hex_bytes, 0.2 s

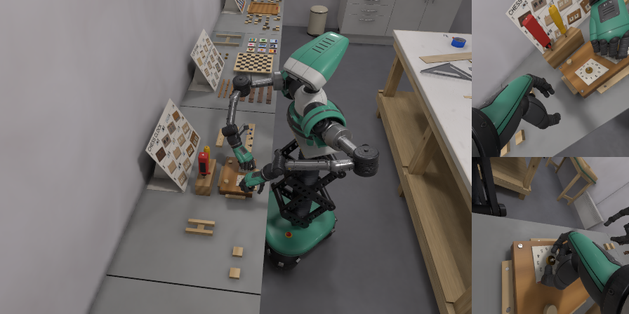R 58 1249 1266, -1 100 0, 72 1 -70, 17, tips 17 25 106, 17 69 108, 6 43 74, -10 41 65, -22 40 58. L 80 1161 1034, 0 100 0, 97 0 -25, 44, tips 15 -17 124, 24 -77 125, 7 -77 125, -10 -40 66, -21 -39 59. Base. Camera 2155, 0 68 73, 100 -1 0

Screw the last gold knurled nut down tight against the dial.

80680B80480180434DD3780080080080080080080080080080080080080B7FD80E80080080080080080089E800800800800800800800800800800800800800800800800800800
